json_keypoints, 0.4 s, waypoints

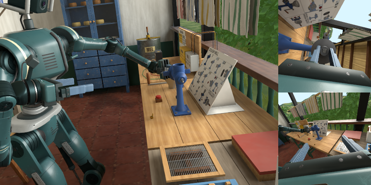R 380 -323 357, 60 79 -14, 80 -60 1, 110. L 596 366 197, 70 -71 5, -5 2 100, 29. Base. Camera 732 -977 560, -24 91 -33, 97 22 -11
{"right": {"points": [308.2, -418.0, 373.7, 327.9, -284.1, 356.2, 431.7, -362.3, 357.0]}, "left": {"points": [511.7, 451.3, 191.9, 594.8, 366.4, 221.9, 597.1, 365.6, 172.7]}, "base": [0.0, 0.0, 0.000]}

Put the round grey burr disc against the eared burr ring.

{"right": {"points": [308.1, -418.6, 373.4, 327.7, -284.7, 356.0, 431.6, -362.9, 356.8]}, "left": {"points": [511.6, 448.6, 192.3, 594.4, 363.9, 233.4, 597.1, 362.4, 161.2]}, "base": [0.3, -0.3, 0.000]}
